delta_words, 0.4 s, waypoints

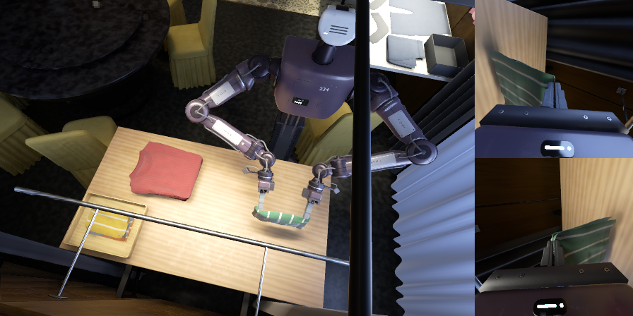R 152 1170 358, -11 56 -82, 11 83 55, 2. L 347 1169 317, -25 56 -79, -11 -83 -55, 2. Base. Camera 2265, 4 89 45, 100 -4 0

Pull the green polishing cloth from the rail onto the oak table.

R right 1 down 99 away 6 tipaway 4 tipright 1 open 2 L right 2 down 100 away 6 tipaway 4 tipright 1 open 2
